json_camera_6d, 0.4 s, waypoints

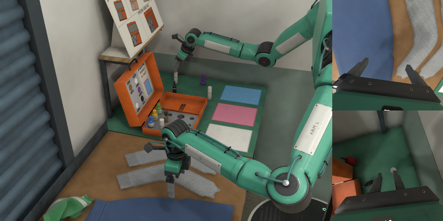R 58 -234 1950, -38 65 65, 40 -52 75, 32. L 36 243 1229, 3 83 56, 32 -53 78, 110. Base. Camera 999, -3 -83 -55
{"right": {"position": [0.058, -0.234, 1.950], "rotation": [-0.833, -0.550, 0.066, 0.402, -0.518, 0.755], "gripper": 0.032}, "left": {"position": [0.036, 0.243, 1.229], "rotation": [-0.948, -0.153, 0.280, 0.318, -0.535, 0.783], "gripper": 0.110}, "base": [0.000, 0.000, 0.000]}

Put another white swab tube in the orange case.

{"right": {"position": [0.054, -0.220, 1.989], "rotation": [-0.828, -0.556, 0.066, 0.408, -0.519, 0.751], "gripper": 0.032}, "left": {"position": [0.036, 0.243, 1.229], "rotation": [-0.948, -0.152, 0.280, 0.318, -0.535, 0.783], "gripper": 0.110}, "base": [0.000, 0.000, 0.000]}
